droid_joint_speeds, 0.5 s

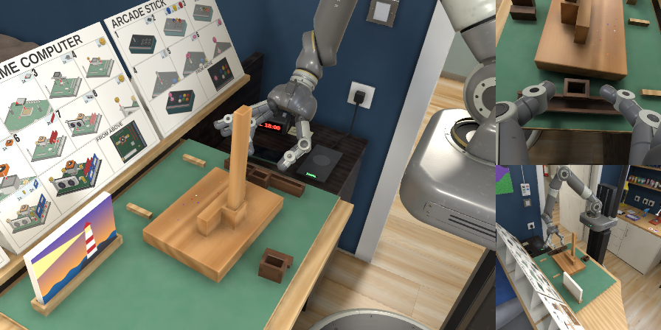R joints 21 43 -5 121 40 69 -100, 464 17 88, 4 74 -67, 100 3 9, 61, tips 0 -44 176, 30 125 157, 0 40 178, -30 125 157. Torso joints 831. Base. Camera 128 803 709, 35 -71 -61, -87 -49 8

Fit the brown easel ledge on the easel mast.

[-0.01, 0.15, 0.06, -0.01, 0.18, -0.12, -0.08, 0.60, 0.000, 0.000, 0.000, 0.000, 0.000, 0.000, 0.000, 0.000, 0.000, 0.000, 0.000, 0.000, 0.000, 0.000, 0.000, 0.000]
